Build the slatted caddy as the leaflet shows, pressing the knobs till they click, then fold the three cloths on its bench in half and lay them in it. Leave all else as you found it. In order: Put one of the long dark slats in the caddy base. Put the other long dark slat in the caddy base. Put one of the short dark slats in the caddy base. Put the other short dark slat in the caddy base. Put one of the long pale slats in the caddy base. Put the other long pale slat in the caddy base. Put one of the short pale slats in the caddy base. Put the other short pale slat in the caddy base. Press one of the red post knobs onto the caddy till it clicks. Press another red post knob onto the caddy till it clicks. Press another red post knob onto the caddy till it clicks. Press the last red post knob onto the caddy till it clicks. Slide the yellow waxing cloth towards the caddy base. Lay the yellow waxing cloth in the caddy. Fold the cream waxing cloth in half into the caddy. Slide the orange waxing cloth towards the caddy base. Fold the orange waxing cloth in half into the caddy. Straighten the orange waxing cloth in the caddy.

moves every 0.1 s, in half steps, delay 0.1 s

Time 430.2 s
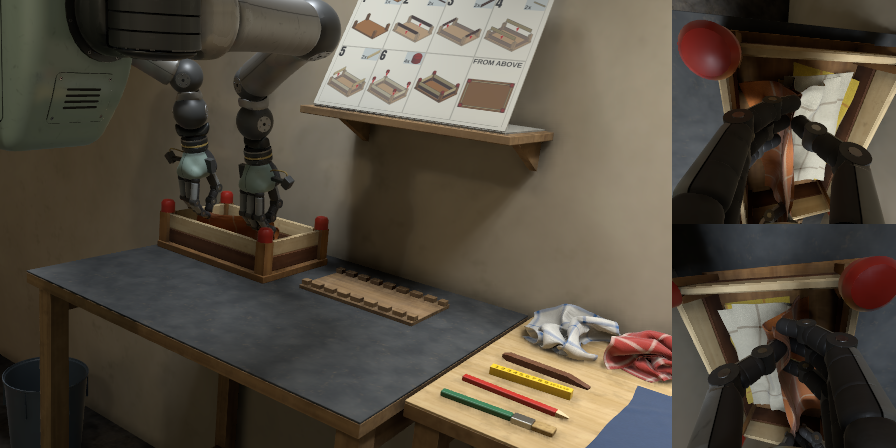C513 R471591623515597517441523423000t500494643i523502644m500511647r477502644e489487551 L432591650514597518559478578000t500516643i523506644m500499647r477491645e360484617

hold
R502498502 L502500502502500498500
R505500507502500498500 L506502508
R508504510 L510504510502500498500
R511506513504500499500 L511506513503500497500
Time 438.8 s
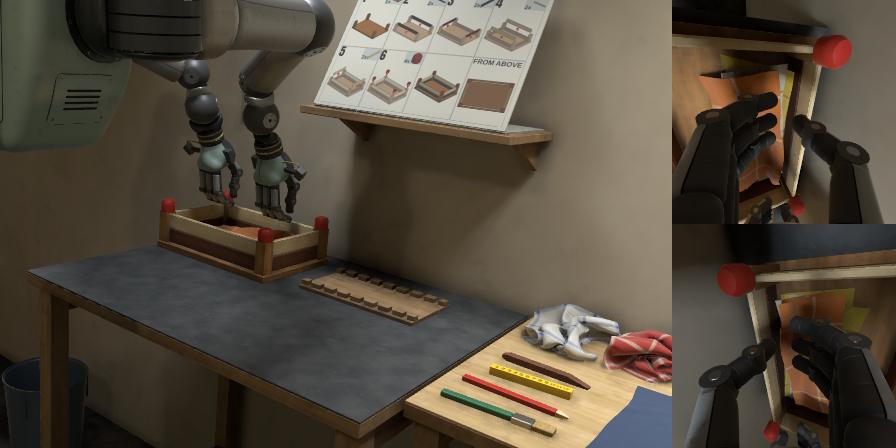C513 R480586637526591532445541427014t500483645i523515647m500515647r477515647e487485552 L444585664525591533555459573014t500517645i523485646m500485647r477485647e362486616

hold
hold
R501498496
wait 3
R499504496498500502500 L499504494498500502500
R497512497495500503500 L502512492495500503500
R493520496495500505500 L502520492493500505500
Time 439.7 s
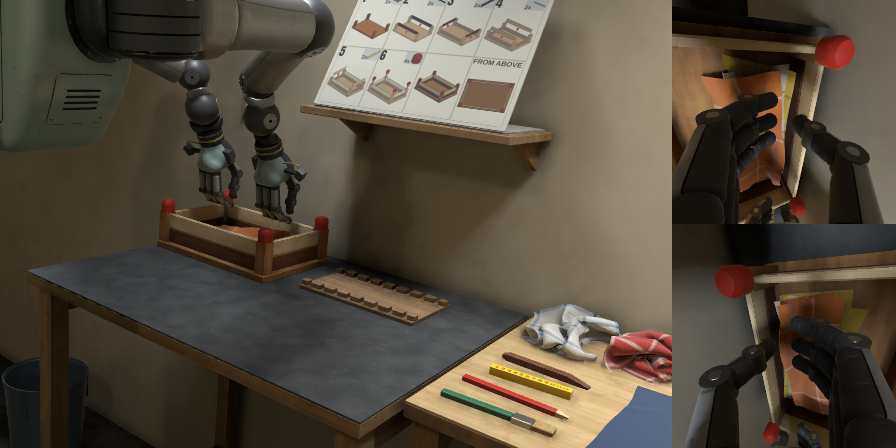C513 R480587637525592530444539427014t500483645i523515647m500515647r477515647e486487553 L444586664524592531555461574014t500517645i523485646m500485647r477485647e364487616

R491526496493500505500 L502524490492500506500
R493528496493500505500 L505524489492500506500
R493526496493500505500 L503524488493500505500
R493524496493500505500 L501524488495500505500
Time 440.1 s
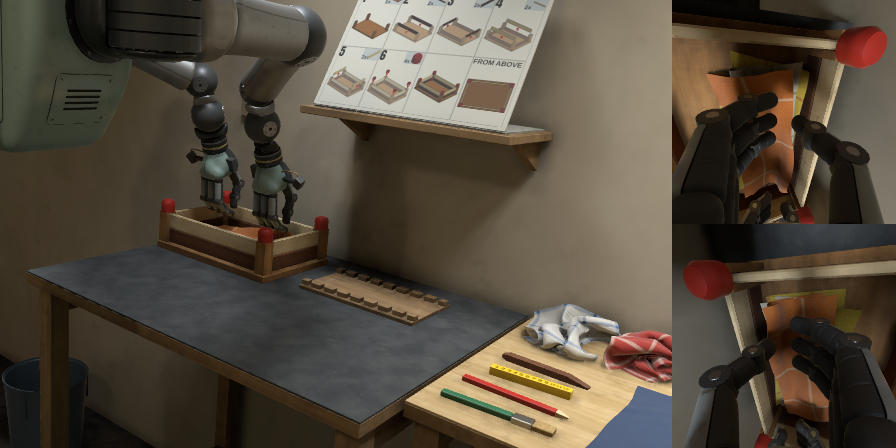C513 R479592637522594526443534425014t500483645i523515647m500515647r477515647e483490554 L445591662520594526556467576014t500517645i523485646m500485647r477485647e368490615

R493520496493500505500 L500520490495500505500
R495514497495500503500 L502516492495500503500
R497510497496500501500 L501510494497500503500
R498504498
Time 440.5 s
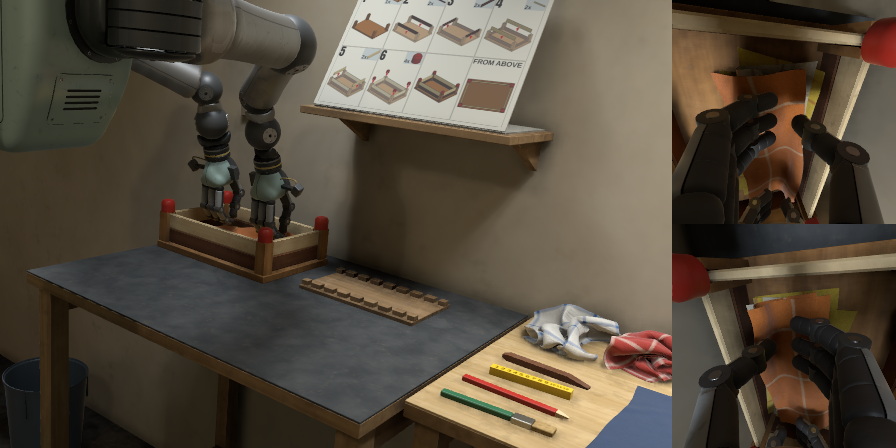C513 R477597637519596521442528423014t500483645i523515647m500515647r477515647e479494556 L445596660517596522558472577014t500517645i523485646m500485647r477485647e373494613

L498498498500500500500
R499498496
hold
L498500498
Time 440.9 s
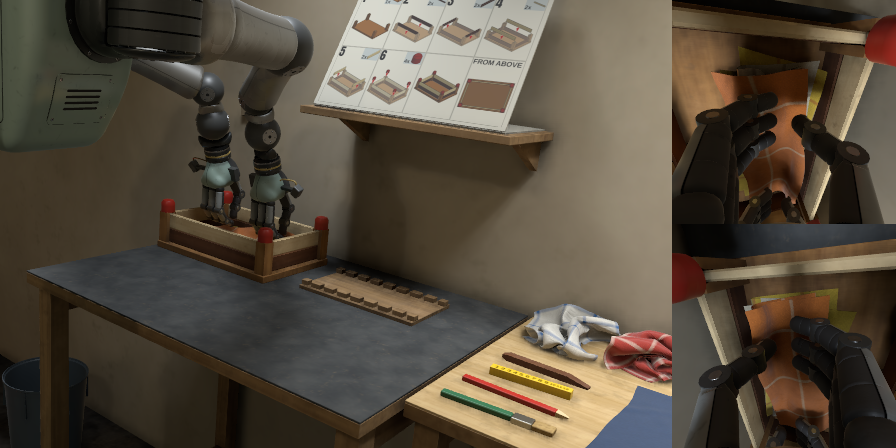C513 R477597637519596520442528423014t500483645i523515647m500515647r477515647e478495556 L445597660517596522558472577014t500517645i523485646m500485647r477485647e373494613

R498504498 L498502498
R498508498 L498506498
R499510496 L498508498
R499510496 L498508498
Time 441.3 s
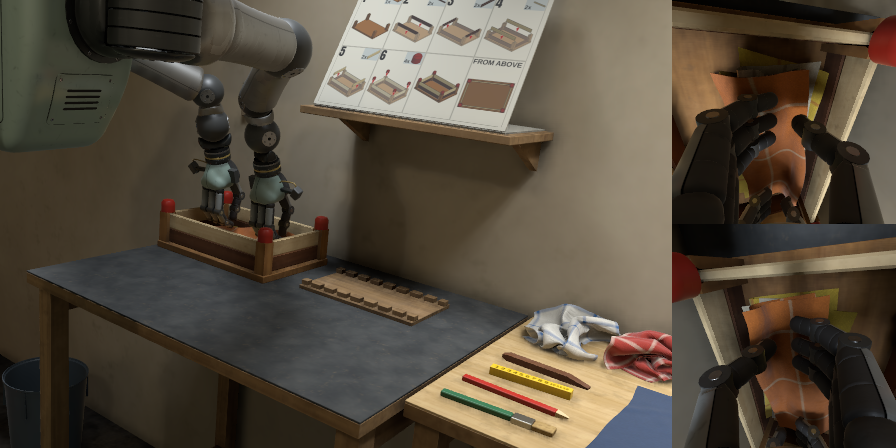C513 R477599637519596520442528423014t500483645i523515647m500515647r477515647e478496557 L445598661517596522558472577014t500517645i523485646m500485647r477485647e373495612

R499510496 L498506498
R499508496 L497506495
R499508496 L497506495
R499508494 L497506497
